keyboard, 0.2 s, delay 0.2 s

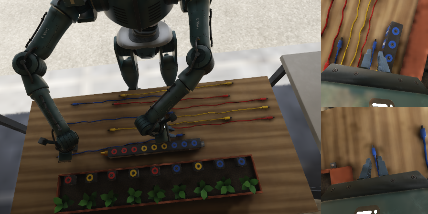R -475 856 149, -50 87 -8, -15 1 99, 19. L 19 838 233, 50 86 9, 17 1 -99, 19. Base. Camera 1729, -4 92 40, 100 4 0

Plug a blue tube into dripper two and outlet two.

R> a10 f7 s2 q1 L> d16 f8 w3 q1
